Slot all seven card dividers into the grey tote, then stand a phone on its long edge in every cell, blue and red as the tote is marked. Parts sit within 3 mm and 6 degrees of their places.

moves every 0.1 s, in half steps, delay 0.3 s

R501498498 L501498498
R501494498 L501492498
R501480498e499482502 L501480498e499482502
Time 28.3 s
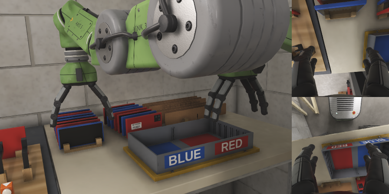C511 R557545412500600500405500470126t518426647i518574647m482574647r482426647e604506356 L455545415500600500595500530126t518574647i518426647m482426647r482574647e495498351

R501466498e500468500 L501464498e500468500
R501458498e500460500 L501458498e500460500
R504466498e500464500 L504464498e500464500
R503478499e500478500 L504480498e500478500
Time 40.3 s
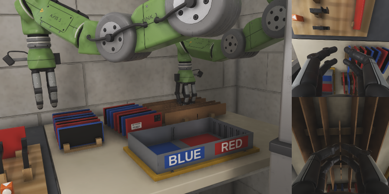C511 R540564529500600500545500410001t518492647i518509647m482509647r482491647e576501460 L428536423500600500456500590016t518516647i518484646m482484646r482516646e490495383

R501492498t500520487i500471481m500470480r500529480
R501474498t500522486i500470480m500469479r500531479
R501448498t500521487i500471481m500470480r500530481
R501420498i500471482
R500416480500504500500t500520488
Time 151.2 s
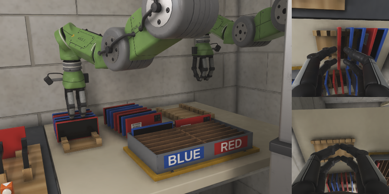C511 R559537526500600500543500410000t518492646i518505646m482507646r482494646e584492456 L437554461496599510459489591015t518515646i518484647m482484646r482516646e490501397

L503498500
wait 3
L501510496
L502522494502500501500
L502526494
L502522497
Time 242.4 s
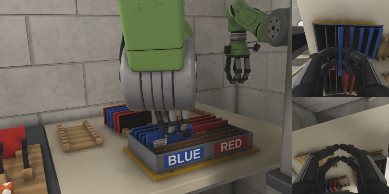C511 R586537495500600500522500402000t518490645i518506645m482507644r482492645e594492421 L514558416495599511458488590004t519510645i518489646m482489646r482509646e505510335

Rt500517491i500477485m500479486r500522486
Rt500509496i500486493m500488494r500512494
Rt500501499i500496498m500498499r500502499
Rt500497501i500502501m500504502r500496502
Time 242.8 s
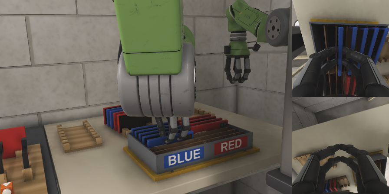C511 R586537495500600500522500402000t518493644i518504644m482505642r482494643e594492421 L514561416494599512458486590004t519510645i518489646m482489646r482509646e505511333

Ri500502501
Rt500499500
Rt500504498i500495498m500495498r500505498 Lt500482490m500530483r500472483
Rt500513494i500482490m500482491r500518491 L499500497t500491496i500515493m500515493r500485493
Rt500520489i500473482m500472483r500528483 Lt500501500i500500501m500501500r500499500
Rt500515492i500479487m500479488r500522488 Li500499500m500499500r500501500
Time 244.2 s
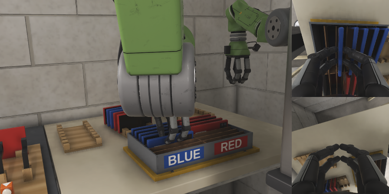C511 R586537495500600500522500402000t518490645i518506645m482507645r482492645e594492421 L514561416494599512458486590012t519514646i518486646m482485646r482513647e505511333

Rt500511495i500484491m500484491r500516491 L499486502
Rt500503498i500494497m500494497r500506497 L499476502
Rt500497501i500502501m500503501r500497501 L497466501
Ri500502501 L491468520t500501500m500499500r500502500
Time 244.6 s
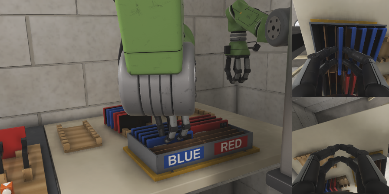C511 R586537495500600500522500402000t518493644i518503644m482505643r482495643e594492421 L514560417494599512458486590011t519513646i518486646m482485646r482513646e505511334

Rm500502501 L479482550500498500500t500502500i500499500
Rt500504498i500495498m500495498r500506498 L468492578500496500500t500502500r500502500
Rt500513494i500482490m500482491r500518491 L461496594500496500500t500502501
Rt500519489i500474482m500474483r500526483 L458494600500496500500
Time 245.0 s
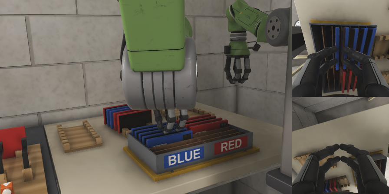C511 R586536495500600500522500402000t518490645i518506645m482507644r482492644e594492421 L512554422494599512457486589012t519514646i518486646m482485646r482514646e506510340

Rt500514493i500480488m500480488r500520488 L457494601500494500500
Rt500507497i500490495m500489495r500510495 L457494601500494500500
Rt500499500i500499500m500499500r500500501 L455494601502494501500
Rt500497501i500503502m500503502r500497502 L456494599502494501500
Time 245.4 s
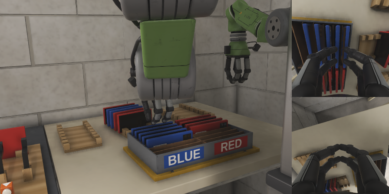C511 R586537495500600500522500402000t518493643i518503643m482505643r482495643e594492421 L503554442495599511454488588015t519516647i518485646m482484646r482515646e507510360

Ri500503501m500503501 L458496600502496501500
L460498596502496501500
Rt500509496i500488494m500488494r500512494 L464500587502496501500
Rt500518491i500476486m500476486r500524486 L471502566
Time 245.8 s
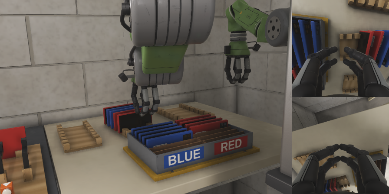C511 R586537495500600500522500402000t518490644i518505645m482507644r482492645e594492421 L495553461495599509451489586015t519516647i518485646m482484646r482515646e505507377

Rt500519490i500474484m500474484r500526484 L480502548502498501500
Rt500511495i500484491m500484491r500516491 L488502525
Rt500503498i500494497m500494497r500506497 L496500509
Rt500497501i500502501m500502501r500497501
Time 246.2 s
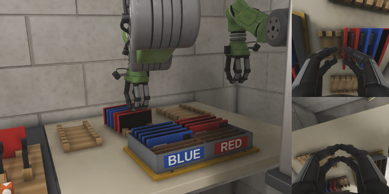C511 R586537496500600500522500402000t518493643i518503644m482505643r482495643e594492421 L488554477495599508449490585015t519516647i518485646m482484646r482515646e502502395

Rt500497501i500503501m500502501
Ri500502501m500502501
Rt500505498i500494497m500495497r500506497
Rt500514493i500481490m500482490r500518490
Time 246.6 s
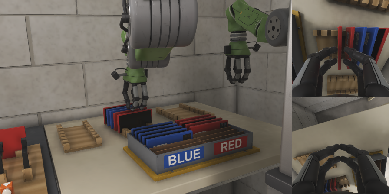C511 R586537495500600500522500402000t518491644i518505644m482506644r482493644e594492421 L487554480494599509449489585015t519516647i518485646m482484646r482515646e501501398

Rt500520490i500473483m500474484r500526484
Rt500514492i500479487m500480488r500520488
Rt500507496i500489494m500490495r500511495
Rt500499500i500499500m500500501r500501501
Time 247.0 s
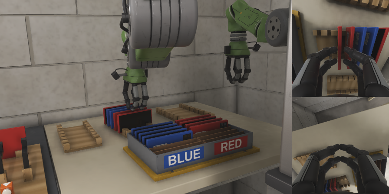C511 R586537495500600500522500402000t518493644i518503644m482505643r482494643e594492421 L487554480494599509449489585015t519516647i518485646m482484646r482515646e501501398

Rt500497501i500503502m500503502r500497502
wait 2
Rt500509496i500488493m500488494r500513494
Rt500518491i500476485m500476486r500524486
Rt500519490i500474483m500474484r500526484
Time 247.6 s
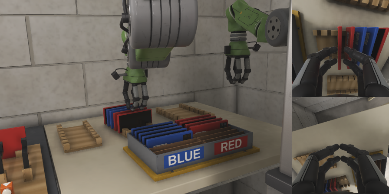C511 R586537495500600500522500402000t518490645i518506645m482507645r482492645e594492421 L487554480494599509449489585015t519516647i518485646m482484646r482515646e501501398

Rt500511495i500484491m500484491r500516491
Rt500503498i500493497m500494497r500506497
Rt500497501i500502501m500502501r500498501
Rt500497501i500502501m500502501r500498501
Rm500502501
Rt500505498i500493497m500493497r500507497
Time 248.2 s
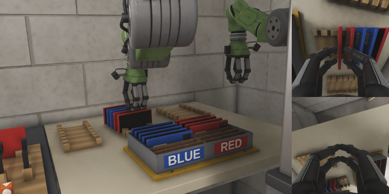C511 R586537495500600500522500402000t518493644i518504644m482505643r482494644e594492421 L487554480494599509449489585015t519516647i518485646m482484646r482515646e501501398

Rt500514493i500481489m500481489r500519489
Rt500519489i500474483m500474483r500526483
Rt500513492i500481488m500481488r500520488
Rt500506497i500491495m500490495r500510495
Rt500498501i500501501m500500501r500500501
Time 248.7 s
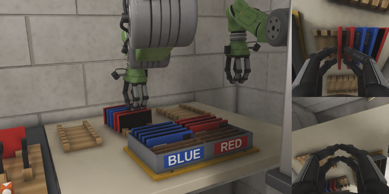C511 R586537495500600500522500402000t518493643i518504643m482505643r482495643e594492421 L487554480494599509449489585015t519516647i518485646m482484646r482515646e501501398

Rt500497501i500503502m500503502r500497502
hold
Ri500501500m500500499r500500499
Rt500510496i500487493m500486493r500514493
Rt500518491i500475484m500475485r500525485
Rt500518490i500475484m500475485r500525485
Rt500510495i500485492m500485492r500515492
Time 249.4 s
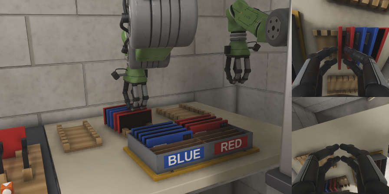C511 R586537495500600500522500402000t518490644i518506645m482508644r482492644e594492421 L487554480494599509449489585015t519516647i518485646m482484646r482515646e501501398

Rt500502499i500495498m500495498r500505498 L499502497
Rt500497501i500503501m500502501r500498501 L497512496
Rt500497501i500503501m500502501r500498501 L497520496503500499500
Ri500502501 L497524496
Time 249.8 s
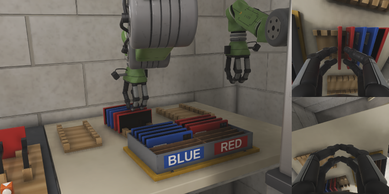C511 R586537495500600500522500402000t518493643i518504644m482505643r482494643e594492421 L487554480494599509449489585015t519516647i518485646m482484646r482515646e501501398

Rt500507497i500490495m500491495r500509495 L500520496
Rt500516492i500478488m500479488r500521488 L499512497
Rt500519490i500474484m500475484r500526484 L501506498
Rt500512494i500482490m500483490r500517490
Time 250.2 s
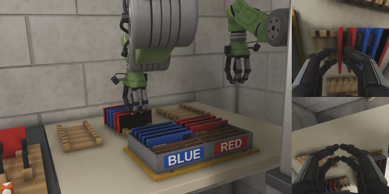C511 R586537495500600500522500402000t518491644i518505644m482506644r482493644e594492421 L486559480495599510449489585015t519516647i518485646m482484646r482515646e501503397

Rt500505498i500492497m500492497r500507497
Rt500498501i500502502m500502502r500497502
Rt500497501i500503502m500503502r500497502
Ri500502501r500498501
Rt500503498i500496497m500496497r500504497
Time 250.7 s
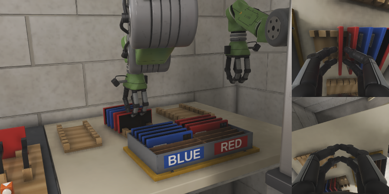C511 R586537495500600500522500402000t518492644i518504645m482506644r482493644e594492421 L486560480494599510449488585015t519516647i518485646m482484646r482515646e501503397

Rt500513494i500483490m500483491r500517491
Rt500519489i500474482m500474483r500526483
Rt500517491i500477485m500477485r500523486
Rt500509495i500486492m500486492r500514492
Rt500502499i500496498m500496498r500504498
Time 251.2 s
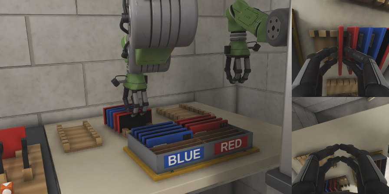C511 R586537495500600500522500402000t518492644i518504644m482505643r482494643e594492421 L486560480494599510449488585015t519516647i518485646m482484646r482515646e501503397

Rt500496501i500503502m500504502r500496502
Ri500503502
Lt500495500i500504500m500504500r500496500
Rt500505498i500494497m500494497r500507497
Rt500514494i500481489m500481490r500519490 Lt500495500m500504500r500496500
Rt500520490i500473483m500472484r500528484 Li500504500m500504500r500496500
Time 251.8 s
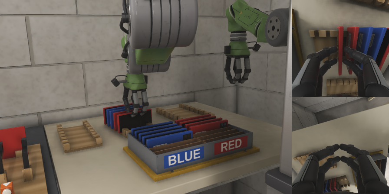C511 R586537495500600500522500402000t518490644i518506645m482508644r482492644e594492421 L486560480494599510449488585015t519516647i518485646m482484646r482515646e501503397

Rt500515493i500479487m500479488r500521488 Lt500498499i500501499m500502499r500498499
Rt500507497i500488494m500489495r500511495 Lt500490495i500514494m500514494r500486494
Rt500499500i500498500m500499500r500501500 Lt500482491i500525487m500525487r500475487
Rt500497501i500502501m500502501r500498501 Lt500478488i500530482m500530482r500470482
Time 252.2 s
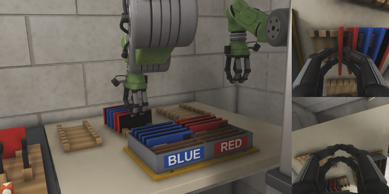C511 R586537495500600500522500402000t518494643i518504644m482505643r482495643e594492421 L486560480494599510449488585008t519512647i518488647m482488647r482512647e501503397

Ri500502501m500502501r500498501 L499498497r500471483
Li500529483m500529483
Rt500509496i500488494m500488494r500512494 L499488497
Rt500518491i500476485m500476486r500524486 L499472497
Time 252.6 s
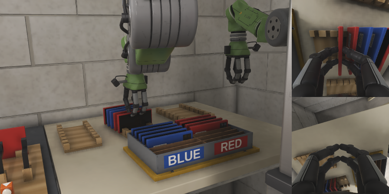C511 R586537495500600500522500402000t518490644i518506645m482507644r482492644e594492421 L486560480494599510449489585004t519510646i518489645m482490646r482510646e501503397

Rt500519490i500474483m500474483r500526484 L499446497
Rt500511495i500484491m500484491r500516492 L500420496
Rt500503498i500493497m500494497r500506497 L516416485
Rt500497501i500502501m500503501r500497501 L539428468e516484485
Ri500502501r500497501 L563454450498502499500e523500469
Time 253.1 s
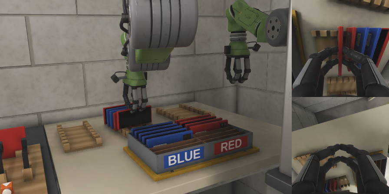C511 R586537495500600500522500402000t518494644i518504644m482505643r482495643e594492421 L486552480494599510449488585004t519510646i518489645m482490646r482510646e501500397

Rm500502501 L577478439498504499500
Rt500504498i500494498m500493498r500507498 L587496432496504498500
Rt500513494i500482490m500481491r500519491 L588500430496504498500
Rt500519489i500474482m500473483r500527483 L589500431496504498500
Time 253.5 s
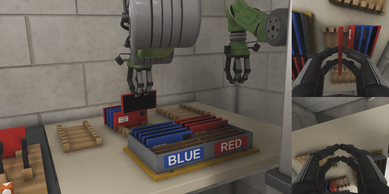C511 R586537495500600500522500402000t518491645i518506645m482507644r482492644e594492421 L496540473494599511449488585004t519510646i518489645m482490646r482510646e505499390

Rt500511494i500484490m500483490r500517490 L589500431496504498500
Rt500503498i500494497m500493497r500507497 L589500431496506498500
Rt500497501i500503501m500502501r500498501 L588500430496506498500
Rt500497501i500503501m500502501r500498501 L588502430496506498500
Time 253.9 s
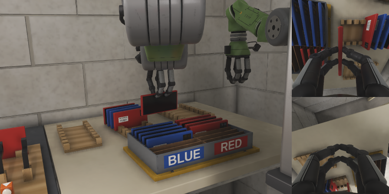C511 R586537495500600500522500402000t518493644i518503644m482505644r482495643e594492421 L512540461495599510451489587004t519510646i518489645m482490646r482510646e510501381

Ri500502501 L588504430496504498500
Rt500505498i500494498m500494497r500506497 L583506435496504498500
Rt500514494i500481490m500482490r500518490 L574508440
Rt500520490i500474483m500474483r500526483 L560508453
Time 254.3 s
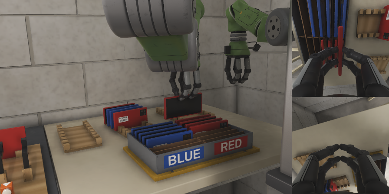C511 R586537495500600500522500402000t518490644i518506644m482507645r482493644e594492421 L530540447495599509455490589004t519510646i518489645m482490646r482510646e513501371

Rt500514492i500479487m500479487r500521488 L543506465499502497500
Rt500507496i500489494m500489494r500511495 L525502479
Rt500499500i500499500m500499500r500501500
Rt500497501i500503501m500503501r500497501 L500500496498500499500
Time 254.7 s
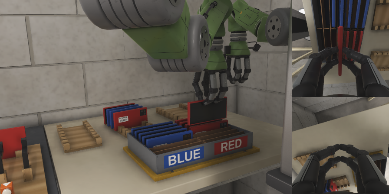C511 R586537495500600500522500402000t518493644i518504644m482505643r482495643e594492421 L546542436496600508456491590004t519510646i518489645m482490646r482510646e515500364

Rm500502501r500497501 L499500497
Rr500499501
Rt500509496i500488494m500487494r500513494
Rt500517491i500476486m500476486r500524486
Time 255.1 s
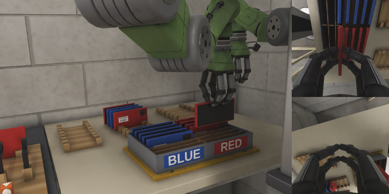C511 R586537495500600500522500402000t518491644i518505644m482507644r482493644e594492421 L549542433497600508457492590004t519510646i518489645m482490646r482510646e515500363

Rt500519490i500474484m500474484r500526484
Rt500511494i500484491m500484491r500516491
Rt500503498i500494497m500494497r500506497
Rt500497501i500502502m500502502r500498502
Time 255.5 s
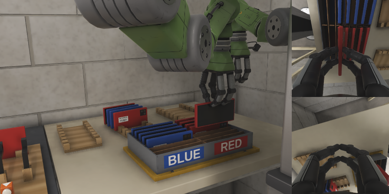C511 R586537495500600500522500402000t518493644i518503643m482505643r482494643e594492421 L549542434497600507457492590004t519510646i518489645m482490646r482510646e515500364

Ri500503501m500502501r500498501
Ri500502501m500502501
Rt500505497i500494496m500493496r500507496
Rt500514493i500481489m500481489r500519489
Rt500519490i500474483m500474483r500526484
Rt500513494i500482490m500481490r500519490
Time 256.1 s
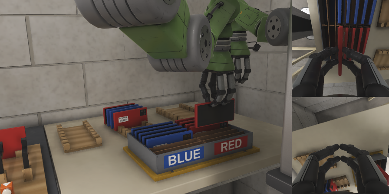C511 R586537495500600500522500402000t518491644i518505644m482507644r482493644e594492421 L549542434497600507457492590004t519510646i518489645m482490646r482510646e515500364

Rt500505498i500491496m500491496r500509496
Rt500497501i500501501m500501501r500499501
Rt500496501i500503502m500503501r500497502
hold
Rt500500499i500501500m500499500r500500499
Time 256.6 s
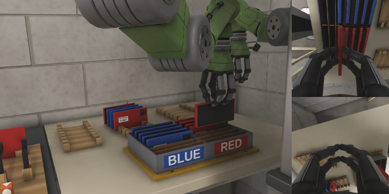C511 R586537495500600500522500402000t518493644i518504644m482505643r482494643e594492421 L549542434497600507457492590004t519510646i518489645m482490646r482510646e515500364

Rt500510496i500486493m500486493r500514493
Rt500519491i500475484m500475485r500525485
Rt500518491i500475484m500475484r500525485
Rt500510495i500485492m500485492r500515492
Rt500502499i500495498m500495498r500505498
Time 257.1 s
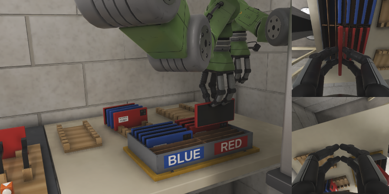C511 R586537495500600500522500402000t518492643i518504644m482505643r482494643e594492421 L549542434497600507457492590004t519510646i518489645m482490646r482510646e515500364

Rt500497501i500502501m500502501r500497501
Rt500497501i500502501m500502501r500497501
Ri500502501
Rt500504498i500494497m500493497r500507497
Rt500514493i500481489m500481489r500519490
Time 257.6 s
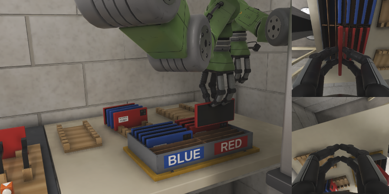C511 R586537495500600500522500402000t518491644i518505645m482507644r482493644e594492421 L549542434497600507457492590004t519510646i518489645m482490646r482510646e515500364

Rt500519490i500474483m500474484r500526484
Rt500513494i500481489m500481489r500520489
Rt500505497i500491495m500490495r500510495
Rt500498501i500500501m500500501r500500501
Rt500496501i500503502m500503502r500497502
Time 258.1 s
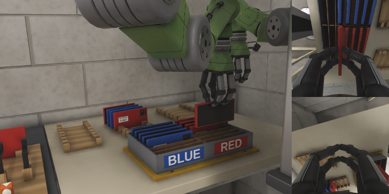C511 R586537495500600500522500402000t518493643i518504644m482505643r482494643e594492421 L549542434497600507457492590004t519510646i518489645m482490646r482510646e515500364

hold
Rt500499500m500501500r500499500
Rt500509496i500488493m500487493r500513493
Rt500518491i500476485m500476485r500524485 L499508497502500501500
Rt500519490i500475483m500474484r500526484 L501520498504502502500
Rt500511495i500484491m500483491r500517491 L501534498
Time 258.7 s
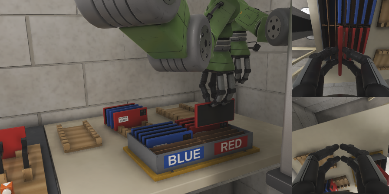C511 R586537495500600500522500402000t518490644i518506645m482507645r482492644e594492421 L549542434497600507457492590004t519510646i518489645m482490646r482510646e515500364

Rt500503498i500493497m500493497r500507497 L499544497502500501500
Rt500497502i500503502m500502502r500498502 L500550496504500502500
Rt500497501m500503501r500498501 L501550494506500501500
Ri500502501r500498501 L502544492508500502500
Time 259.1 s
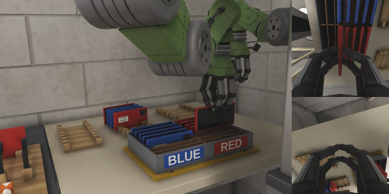C511 R586537495500600500522500402000t518493643i518504644m482505643r482495643e594492421 L549547434496600509458490590004t519510646i518489645m482490646r482510646e515502363

Rt500504499i500495498m500496498r500504498 L502534492507500503500
Rt500513494i500482490m500483491r500517491 L502524492505500503500
Rt500520489i500473482m500473483r500527483 L500514496
Rt500515492i500478486m500478487r500521487 L499506497
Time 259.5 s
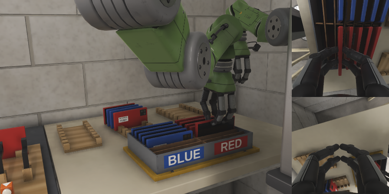C511 R586537495500600500522500402000t518490644i518506645m482508644r482492644e594492421 L549558433494599513458486590004t519510646i518489645m482490646r482510646e513508360

Rt500507496i500488493m500488494r500511494 Lt500480489
Rt500500499i500498500m500498500r500501500 L499498497
Rt500497501i500503501m500503501r500497501
Rm500503501
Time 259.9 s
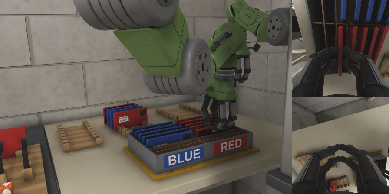C511 R586537495500600500522500402000t518493644i518504644m482505643r482495643e594492421 L550561433494599514458485589004t519510646i518489645m482490646r482510646e513509359

hold
Rt500509496i500488494m500488494r500512494
Rt500517491i500476486m500476486r500524487
Rt500519490i500474484m500474484r500526485 L499500497t500490495i500516493m500516493r500485493
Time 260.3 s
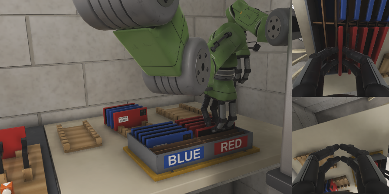C511 R586537495500600500522500402000t518490644i518506645m482508644r482492644e594492421 L549561433494599514458485589004t519510646i518489645m482490646r482510646e513509359

Rt500511494i500483490m500483490r500517491 Lt499500500i500501500m500501500r500499500
Rt500504498i500493497m500493497r500507497 Lt500501500i500499500m500499500r500501500
Rt500497501i500502502m500502502r500497502 Lt500501500i500499500m500499500r500501500
Ri500503502 Lt500501499i500498499m500498499r500501499
Ri500502501r500498501 Lt500502499r500501499
Rt500503498i500496497m500495497r500504497 Lr500501500
